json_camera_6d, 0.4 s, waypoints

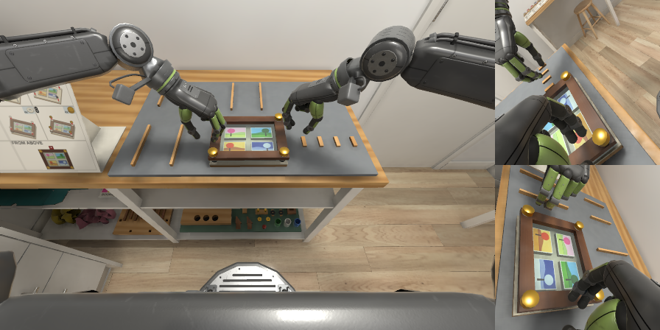R 133 -100 493, 1 60 80, -82 -45 35, 28, tips 14 26 124, 24 69 126, 6 68 126, -10 40 61, -22 39 56. L -109 -77 488, 0 59 81, -100 -6 5, 29, tips 15 -25 124, 24 -69 125, 6 -69 125, -10 -40 65, -21 -39 59. Base. Head 0 54. Camera 456, 0 -59 -81
{"right": {"position": [0.133, -0.100, 0.493], "rotation": [-0.571, 0.660, -0.488, -0.821, -0.453, 0.348], "gripper": 0.028, "thumb": [0.014, 0.026, 0.124], "index": [0.024, 0.069, 0.126], "middle": [0.006, 0.068, 0.126], "ring": [-0.010, 0.040, 0.061], "little": [-0.022, 0.039, 0.056]}, "left": {"position": [-0.109, -0.077, 0.488], "rotation": [-0.076, 0.803, -0.591, -0.997, -0.061, 0.046], "gripper": 0.029, "thumb": [0.015, -0.025, 0.124], "index": [0.024, -0.069, 0.125], "middle": [0.006, -0.069, 0.125], "ring": [-0.010, -0.040, 0.065], "little": [-0.021, -0.039, 0.059]}, "base": [0.000, 0.000, 0.000], "head": [-0.002, 0.942]}

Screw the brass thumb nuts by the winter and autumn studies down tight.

{"right": {"position": [0.174, -0.153, 0.509], "rotation": [-0.781, 0.503, -0.369, -0.624, -0.624, 0.470], "gripper": 0.029, "thumb": [0.014, 0.026, 0.124], "index": [0.024, 0.069, 0.125], "middle": [0.006, 0.068, 0.126], "ring": [-0.010, 0.039, 0.065], "little": [-0.021, 0.039, 0.059]}, "left": {"position": [-0.130, -0.106, 0.494], "rotation": [0.214, 0.788, -0.578, -0.977, 0.169, -0.131], "gripper": 0.029, "thumb": [0.015, -0.025, 0.124], "index": [0.024, -0.069, 0.125], "middle": [0.006, -0.069, 0.125], "ring": [-0.009, -0.040, 0.066], "little": [-0.021, -0.039, 0.059]}, "base": [0.000, 0.000, 0.000], "head": [0.000, 0.941]}
